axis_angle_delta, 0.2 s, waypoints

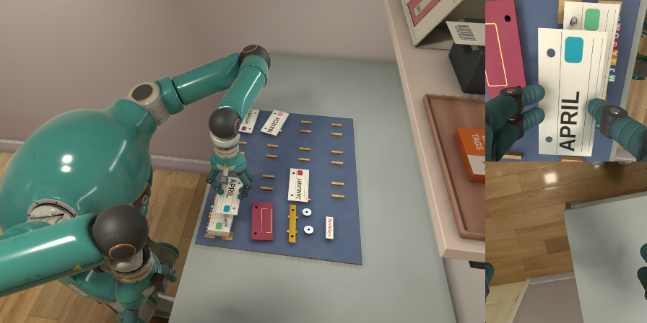R 372 -346 1072, 0 0 -100, 0 100 0, 126, tips 0 -75 146, 12 74 147, -12 74 147. L 382 89 911, 5 -1 -100, -99 -13 -5, 38, tips 0 28 146, 12 -27 147, -12 -27 147. Base. Camera 615 -610 1754, -20 68 -70, 96 27 0

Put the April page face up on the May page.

right position: 0.0 0.0 0.1; rotation: 0.35 -0.94 -0.02 0.1
left position: -1.2 -2.6 -0.5; rotation: 0.07 0.99 -0.11 2.3; gripper: 2.3; thumb: 0.0 -1.5 -0.4; index: 0.0 1.1 -0.3; middle: 0.0 1.1 -0.3
base: 0.0 0.0 0.0
